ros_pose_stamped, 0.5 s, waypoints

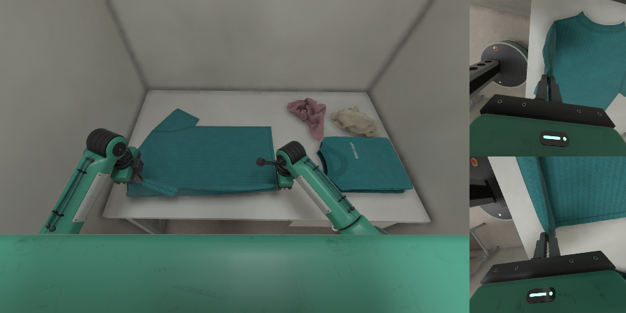R 463 -177 912, -6 0 -100, 100 -1 -6, 6. L 440 340 1019, 1 1 -100, 100 -1 1, 5. Base. Head 0 57. Camera 124 2 1660, 54 0 -84, 0 -100 0
right_pose: {position: {x: 0.4628, y: -0.1770, z: 0.9117}, orientation: {x: -0.711, y: -0.703, z: 0.022, w: 0.023}}
right_gripper: {position: 0.0056}
left_pose: {position: {x: 0.4401, y: 0.3398, z: 1.0187}, orientation: {x: 0.711, y: 0.704, z: 0.007, w: 0.002}}
left_gripper: {position: 0.0051}
base: {forward: 0.0000, left: 0.0000, turn_left: 0.000}
head: {pan: 0.002, tilt: 1.001}

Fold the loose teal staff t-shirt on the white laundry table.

right_pose: {position: {x: 0.4958, y: -0.1767, z: 0.9082}, orientation: {x: -0.708, y: -0.701, z: 0.061, w: 0.061}}
right_gripper: {position: 0.0069}
left_pose: {position: {x: 0.5331, y: 0.3389, z: 1.0063}, orientation: {x: 0.710, y: 0.703, z: -0.022, w: -0.024}}
left_gripper: {position: 0.0066}
